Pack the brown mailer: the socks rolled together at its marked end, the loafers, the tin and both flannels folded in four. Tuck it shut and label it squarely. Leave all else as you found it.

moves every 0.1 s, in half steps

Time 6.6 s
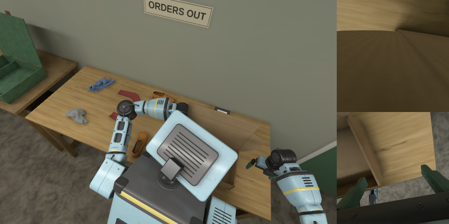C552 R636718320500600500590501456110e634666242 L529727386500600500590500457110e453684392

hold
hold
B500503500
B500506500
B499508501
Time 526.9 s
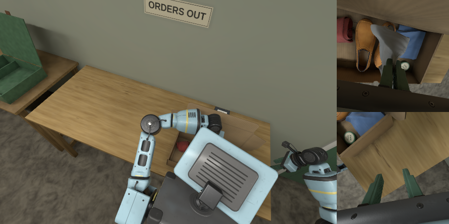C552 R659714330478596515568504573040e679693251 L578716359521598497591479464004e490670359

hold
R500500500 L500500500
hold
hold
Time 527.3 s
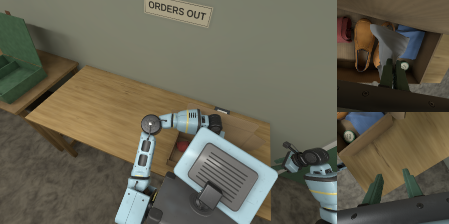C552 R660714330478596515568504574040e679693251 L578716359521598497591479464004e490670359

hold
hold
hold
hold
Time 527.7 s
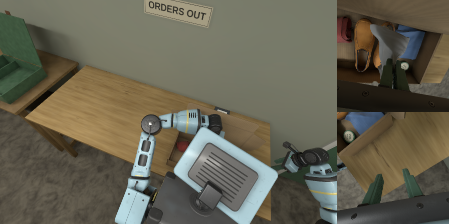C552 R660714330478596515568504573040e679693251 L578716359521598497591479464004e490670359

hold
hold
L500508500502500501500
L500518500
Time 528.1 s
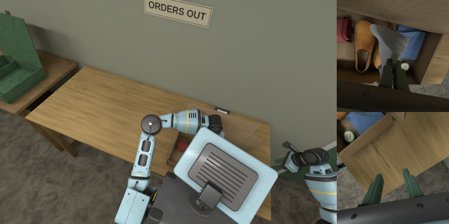C552 R660714330478596515568504573040e679693251 L578717359521598498591480464004e490670359

L503530499501500503500
L502536501
L503538499501500503500
L506538499502500504500
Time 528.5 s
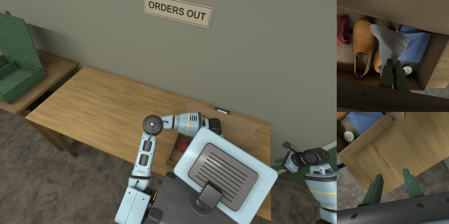C552 R660714330478596515568504573040e679693251 L579725359519598498592482464004e491673360

L511536495
L513534495
L518532495e517508500
L522530493
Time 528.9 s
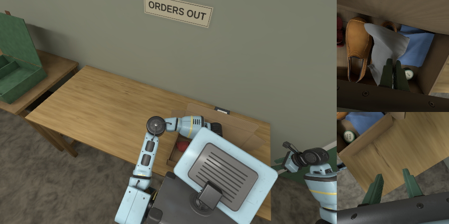C552 R660714330478596515568504573040e679693251 L582732358518598499592483464004e495676361

L526526491
L527526489
L528524490
L530522491
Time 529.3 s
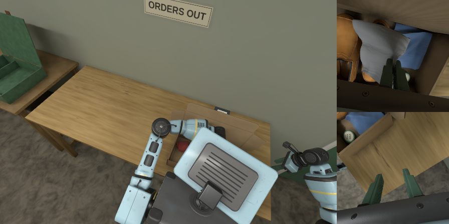C552 R660714330478596515568504573040e679693251 L588737356518598499592483464004e501679360

L531520490
L530520489
L527518489
L524516492
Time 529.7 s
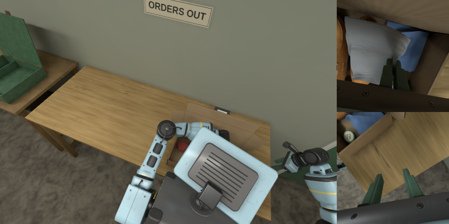C552 R660714330478596515568504573040e679693251 L594742354518598499592483464004e508682359

L519514494
L513510495e513502495
L507504497e508496496
hold
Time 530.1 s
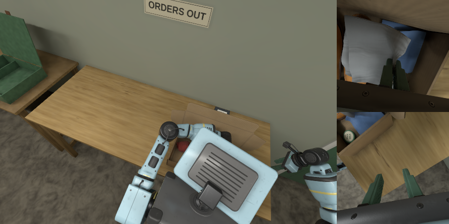C552 R660714330478596515568504573040e679693251 L597744353518598499592483464004e511682358

hold
hold
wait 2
L507502497
L513506495
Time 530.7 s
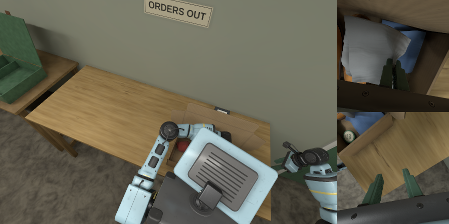C552 R660714330478596515568504573040e679693251 L597744353518598499592483464004e512682358

L520510492
L526514491
L527514489
L527514489
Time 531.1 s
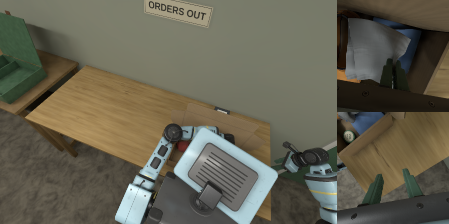C552 R660714330478596515568504573040e679693251 L603747351518598499592483464004e517685356

L527516489
L526518491
L523518491
L522520493
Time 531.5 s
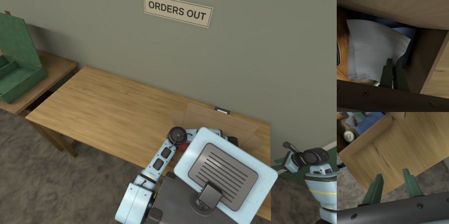C552 R660714330478596515568504573040e679693251 L608750349518598499592483464004e523688353

L519520494
L516518494
L512514496e516504491
L509510497
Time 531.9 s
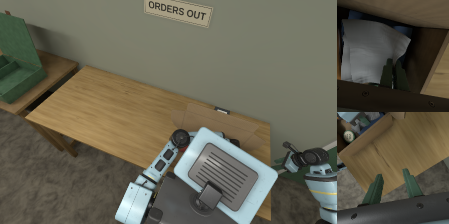C552 R660714330478596515568504573040e679693251 L612755348518598499592483464004e526690351

L505506496
hold
hold
hold
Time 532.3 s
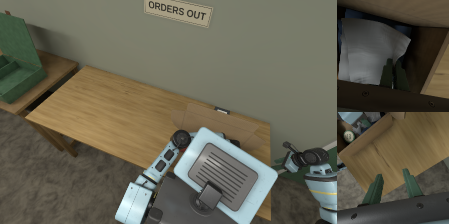C552 R660714330478596515568504573040e679693251 L613756347518598499592483464004e527691351

L496510502503498507500
L493518503505498513500
Re500500500 L496512502503500509500e513512492
hold
